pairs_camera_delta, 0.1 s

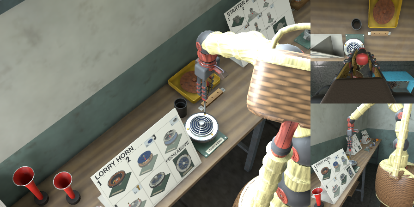R 205 -53 1610, 8 57 82, 70 -61 36, 30. Base. Camera 1552, -7 -57 -82

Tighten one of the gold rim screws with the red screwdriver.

position x=+0 y=+1 z=+2 rotation rx=+0.0 ry=+0.1 rz=+0.1 grip=-30 | base forward=+0 left=+0 turn_left=+0.0
